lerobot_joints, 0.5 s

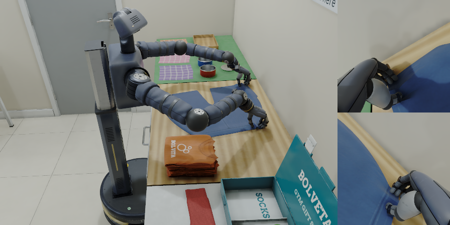R joints 75 53 -84 91 53 -55 48, 643 -285 146, 4 0 -100, 100 1 4, 24, tips 15 29 124, 21 69 125, 4 69 125, -12 68 122, -28 70 109. L joints 81 20 -88 55 -123 55 -134, 753 143 145, 3 1 -100, -100 -1 -3, 28, tips 15 -26 124, 21 -69 126, 4 -69 125, -12 -69 122, -28 -70 109. Torso joints 613. Base. Camera 19 -1412 1052, 13 82 -55, 98 -18 -5
{"right_j1.pos": 75.1, "right_j2.pos": 53.1, "right_j3.pos": -84.1, "right_j4.pos": 91.2, "right_j5.pos": 52.6, "right_j6.pos": -54.5, "right_j7.pos": 48.3, "right_grip.pos": 25, "right_thumb_x.pos": 15.3, "right_thumb_y.pos": 29.2, "right_thumb_z.pos": 123.7, "right_index_x.pos": 20.8, "right_index_y.pos": 68.6, "right_index_z.pos": 125.1, "right_middle_x.pos": 4.2, "right_middle_y.pos": 68.8, "right_middle_z.pos": 125.3, "right_ring_x.pos": -12.4, "right_ring_y.pos": 68.4, "right_ring_z.pos": 121.8, "right_little_x.pos": -27.7, "right_little_y.pos": 70.2, "right_little_z.pos": 109.2, "left_j1.pos": 80.6, "left_j2.pos": 19.9, "left_j3.pos": -88.1, "left_j4.pos": 55.2, "left_j5.pos": -123.5, "left_j6.pos": 54.6, "left_j7.pos": -133.9, "left_grip.pos": 29, "left_thumb_x.pos": 14.6, "left_thumb_y.pos": -25.8, "left_thumb_z.pos": 124.0, "left_index_x.pos": 20.8, "left_index_y.pos": -68.8, "left_index_z.pos": 125.5, "left_middle_x.pos": 4.0, "left_middle_y.pos": -68.5, "left_middle_z.pos": 125.5, "left_ring_x.pos": -12.3, "left_ring_y.pos": -68.6, "left_ring_z.pos": 121.7, "left_little_x.pos": -27.8, "left_little_y.pos": -70.4, "left_little_z.pos": 109.5, "t1.pos": 613.2, "forward.pos": 0.0, "left.pos": 0.0, "turn_left.pos": 0.0}

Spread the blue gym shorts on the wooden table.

{"right_j1.pos": 74.7, "right_j2.pos": 53.0, "right_j3.pos": -84.3, "right_j4.pos": 91.1, "right_j5.pos": 52.5, "right_j6.pos": -54.5, "right_j7.pos": 48.4, "right_grip.pos": 0, "right_thumb_x.pos": 18.4, "right_thumb_y.pos": 57.4, "right_thumb_z.pos": 112.9, "right_index_x.pos": 20.1, "right_index_y.pos": 52.5, "right_index_z.pos": 120.3, "right_middle_x.pos": 4.3, "right_middle_y.pos": 60.1, "right_middle_z.pos": 122.3, "right_ring_x.pos": -12.4, "right_ring_y.pos": 63.3, "right_ring_z.pos": 121.8, "right_little_x.pos": -27.7, "right_little_y.pos": 65.2, "right_little_z.pos": 109.3, "left_j1.pos": 80.4, "left_j2.pos": 19.8, "left_j3.pos": -88.2, "left_j4.pos": 55.0, "left_j5.pos": -123.4, "left_j6.pos": 54.4, "left_j7.pos": -134.0, "left_grip.pos": 0, "left_thumb_x.pos": 17.6, "left_thumb_y.pos": -52.7, "left_thumb_z.pos": 116.4, "left_index_x.pos": 20.9, "left_index_y.pos": -52.7, "left_index_z.pos": 121.5, "left_middle_x.pos": 4.0, "left_middle_y.pos": -59.6, "left_middle_z.pos": 123.4, "left_ring_x.pos": -12.3, "left_ring_y.pos": -61.1, "left_ring_z.pos": 121.7, "left_little_x.pos": -27.9, "left_little_y.pos": -62.8, "left_little_z.pos": 109.5, "t1.pos": 612.8, "forward.pos": 0.1, "left.pos": 0.0, "turn_left.pos": 0.0}
